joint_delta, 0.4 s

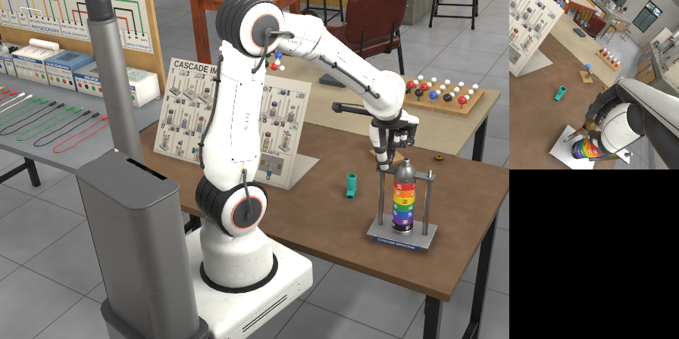R joints 12 6 125 44 31 -85, 578 -10 229, 0 1 -100, 92 39 0, 16, tips 12 49 175, 35 86 177, 8 85 177, -15 61 80, -31 59 72. Torso joints 572. Base. Camera -611 -814 1083, 58 63 -52, 71 -70 -7

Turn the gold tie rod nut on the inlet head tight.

R489490512501461552486t518530489i496485495m500488494r500500500l501500500 B500500500
